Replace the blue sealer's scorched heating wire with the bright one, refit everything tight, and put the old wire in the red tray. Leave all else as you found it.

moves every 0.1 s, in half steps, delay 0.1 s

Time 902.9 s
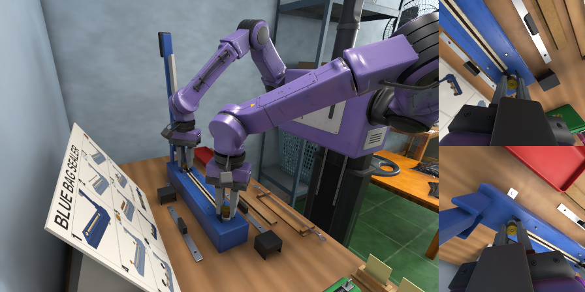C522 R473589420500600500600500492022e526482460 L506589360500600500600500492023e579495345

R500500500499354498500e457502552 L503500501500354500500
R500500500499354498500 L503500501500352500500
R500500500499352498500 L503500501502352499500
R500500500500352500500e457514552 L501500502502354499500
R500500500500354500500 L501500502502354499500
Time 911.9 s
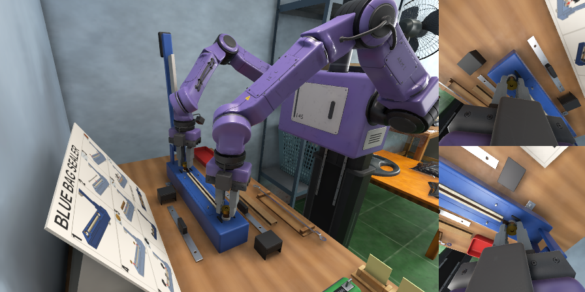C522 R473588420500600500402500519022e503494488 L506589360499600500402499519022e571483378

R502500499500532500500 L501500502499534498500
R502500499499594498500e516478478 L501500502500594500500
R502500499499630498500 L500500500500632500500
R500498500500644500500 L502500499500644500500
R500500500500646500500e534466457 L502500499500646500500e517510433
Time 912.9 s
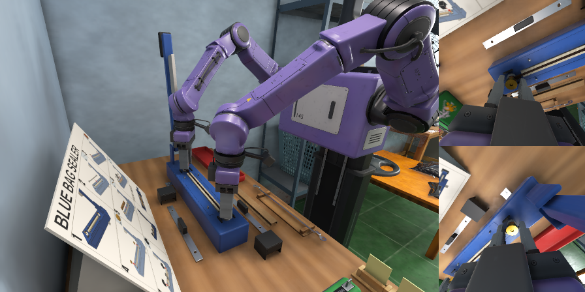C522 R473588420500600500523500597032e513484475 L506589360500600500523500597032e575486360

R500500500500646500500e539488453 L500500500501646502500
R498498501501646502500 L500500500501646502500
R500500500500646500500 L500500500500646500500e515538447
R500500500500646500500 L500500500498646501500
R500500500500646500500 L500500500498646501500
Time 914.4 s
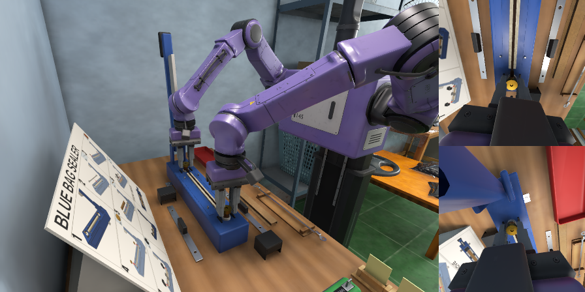C522 R473588420500600500583500556023e521482466 L506589360499600500583500555024e578491350

R500500500499354498500 L501498502500354500500
R500500500499354498500 L501500502500354500500
R500500500499354498500e457524552 L500500500501354497500
R500500500500354500500 L501500502502352499500
R500500500500354500500 L501500502502352499500e484484556
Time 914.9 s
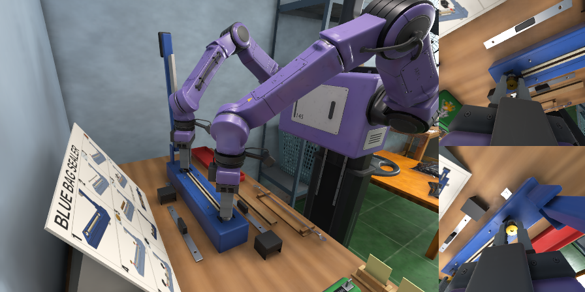C522 R473588420499600500487500599023e512485477 L506589360500600500488500599024e575485363

R500500500502354499500 L501500502500352500500
R500500500502352499500e461540547 L500500500500354500500
R500500500502352499500 L500500500502354499500
R499500498499362498500 L500500500500362500500
R499500498499404498500 L500498500500402500500
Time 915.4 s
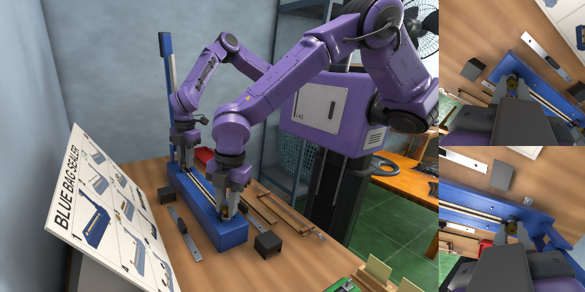C522 R473588420500600500406499533023e504493487 L506589360500600500406500534024e571483376

R499500498499458498510 L500500500500458500510
R501500497500534500508 L500500500500534500508
R502500499500594500500e516476478 L500500500500594500500
R502500499500630500500 L502498499500630500500
R502498499500644500500 L502500499500644500500
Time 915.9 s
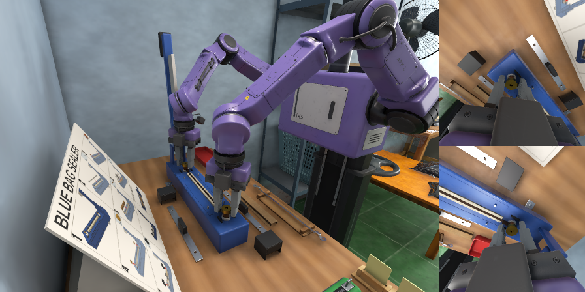C522 R473588420500600500416500555031e505491485 L506589360500600500416500555032e572483373

R502500499500646500500e535466459 L500500500500646500500e516510435
R500498500500648500500 L500500500498646501500
R500500500498646501500 L500498500498646501500
R500500500498646501500 L500500500500648500500
R501500502500646500500e540480455 L500500500500646500500
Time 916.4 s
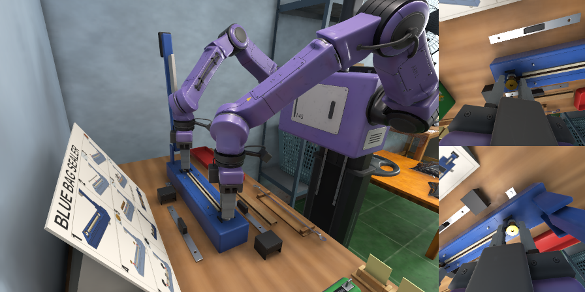C522 R473589420500600500512500599031e513484475 L506589360500600500512500599032e575486360

R498498501500646500500 L500500500500646500500
R498500501500646500500 L500500500500646500500
R499498498500646500500e539490453 L500500500500646500500e515536443
R500500500500646500500 L500500500500646500500
R500498500500646500500 L500500500501646502500
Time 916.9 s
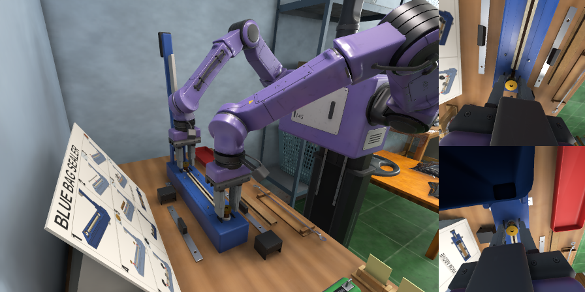C522 R473588420500600500594500533031e522482464 L506589360500600500594500533032e579493348

R500500500501646502500 L500500500501646502500
R500500500500638500500 L500500500500638500500e514540461
R500500500500598500500 L500498500498598501500
hold
R501500502500516500500 L500500500
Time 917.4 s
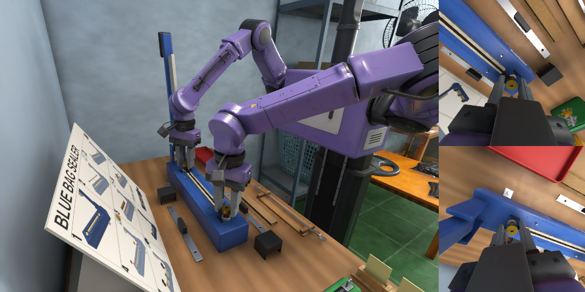C522 R473588420500600500586500450031e529482456 L506589360500600500586500450032e581500341

R501500502
L500500500500500500500
hold
R500500500500490500485 L500500500500492500485
R500500500500450500500e483498520 L501500502500450500500
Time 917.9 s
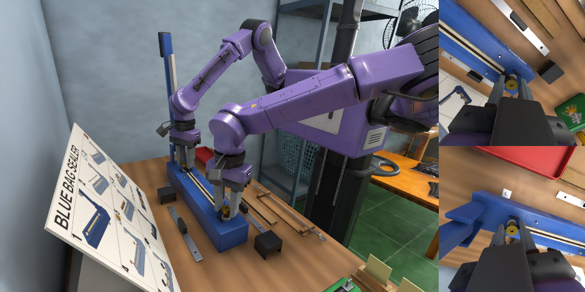C522 R473588420500600500586500450022e529482456 L506589360500600500586500449023e581500341

R500500500500404500500 L501500502500404500500
R500500500500370500500 L501500502500370500500
R500500500500356500492 L501500502500358500492
R500500500500354500500e458502549 L501500502500354500500e488462542
R500500500500354500500 L501500502502352499500
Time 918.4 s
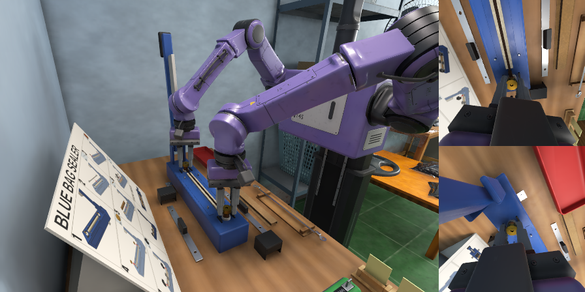C522 R473588420500600500597500525022e524482462 L506589360500600500597500524022e579494346

R500500500500354500500 L501500502502352499500
R500500500499354498500 L501500502500352500500
R500500500501354497500e457520552 L501500502500354500500
R500500500502354499500 L501500502502354499500
R500500500500352500500 L501500502502354499500
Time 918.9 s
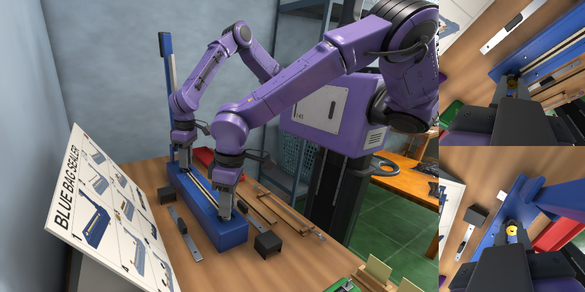C522 R473588420500600500509500600022e513484475 L506589360500600500510500600022e576486360

R500500500500352500500e459530551 L500500500502352499500
R500500500500354500500 L500500500500352500500
R500500500500354500500 L500500500500354500500e486490555
R500500500502354499500 L500500500500354500500
R500500500502362499500e470540538 L500500500500362500500
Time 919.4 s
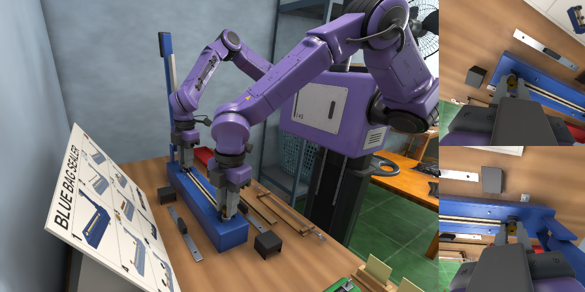C522 R473588420500600500421500561022e507490484 L506589360500600500421500562022e573483371

R500500500500402500500 L500500500500402500500
R500500500500458500510 L500500500500458500510
R502500499500534500500 L500500500500534500500
R502500499500594500500 L500500500500594500500
R502500499500630500500e527466466 L500500500500630500500
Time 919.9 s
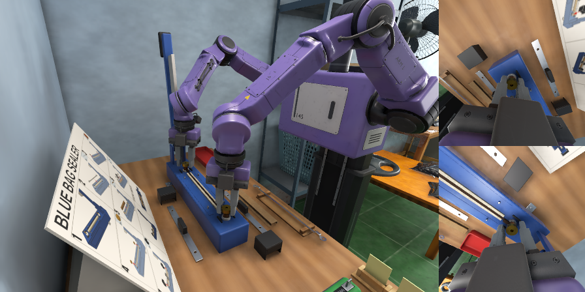C522 R473588420500600500407500536032e504493487 L506589360500600500407500536022e572483375

R500498500500644500500 L500500500500644500500
R500500500500646500500 L500500500500646500500
R500500500500648500500e536468457 L500498500500648500500
R500498500500646500500 L502500499500646500500
R500498500498646501500 L500500500500646500500
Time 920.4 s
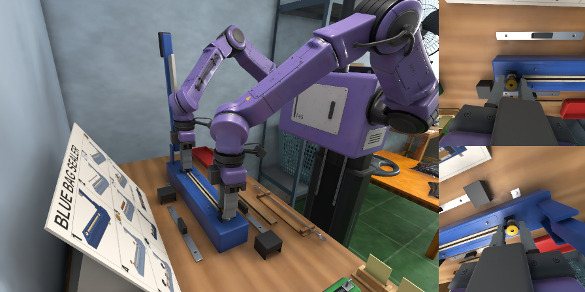C522 R473588420500600500490500599032e512486477 L506589360500600500490500600032e575485362

R500500500500646500500 L500500500500646500500e517526437
R500500500500646500500 L500500500500646500500
R498500501500646500500e539488453 L500500500500646500500
R497498499501646502500 L500500500501646502500
R500500500501648502500 L500500500501646502500
